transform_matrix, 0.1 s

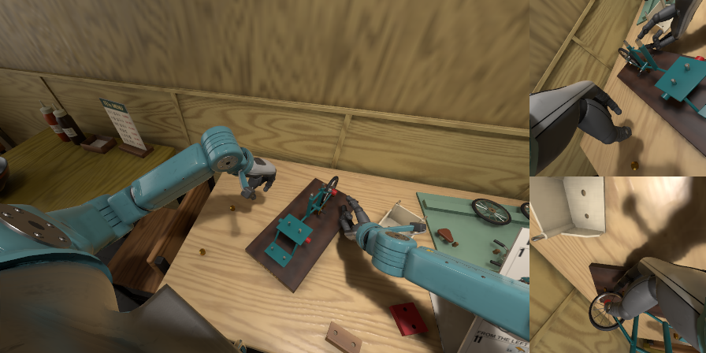R 594 66 73, 77 64 -1, -4 4 -100, 14, tips 15 27 124, 16 67 125, 6 44 74. L 465 280 114, -3 9 -100, -97 23 5, 17, tips 15 -25 124, 15 -70 125, 6 -44 74. Base. Head 34 46. Camera 144 45 581, 58 39 -71, 56 -83 0
right matrix: 0.636 -0.044 0.771 0.594 -0.769 0.043 0.637 0.066 -0.061 -0.998 -0.006 0.073; gripper: 0.014; thumb: 0.015 0.027 0.124; index: 0.016 0.067 0.125; middle: 0.006 0.044 0.074
left matrix: -0.232 -0.972 -0.035 0.465 -0.970 0.229 0.087 0.280 -0.077 0.054 -0.996 0.114; gripper: 0.017; thumb: 0.015 -0.025 0.124; index: 0.015 -0.070 0.125; middle: 0.006 -0.044 0.074
base: 0.000 0.000 0.000
head: 0.598 0.796

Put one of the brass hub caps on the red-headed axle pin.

right matrix: 0.635 -0.044 0.771 0.593 -0.770 0.043 0.637 0.067 -0.061 -0.998 -0.007 0.073
left matrix: -0.200 -0.980 0.002 0.456 -0.951 0.195 0.240 0.304 -0.235 0.046 -0.971 0.093; thumb: 0.015 -0.024 0.124; middle: 0.006 -0.043 0.074
